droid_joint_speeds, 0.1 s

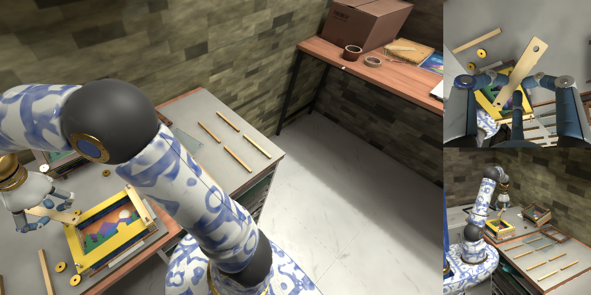R joints -25 26 15 91 -6 64 93, 446 293 132, -1 2 -100, 62 -78 -2, 23, tips 0 -24 133, 14 9 132, -15 10 132. Torso joints 543. Base. Camera 0 103 663, 50 -40 -77, -63 -78 0

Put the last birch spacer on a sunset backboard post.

[-0.27, -0.34, -0.19, 0.52, 0.16, -0.17, 1.29, 0.86, 0.000, 0.000, 0.000, 0.000, 0.000, 0.000, 0.000, 0.000, 0.000, 0.000, 0.000, 0.000, 0.00]
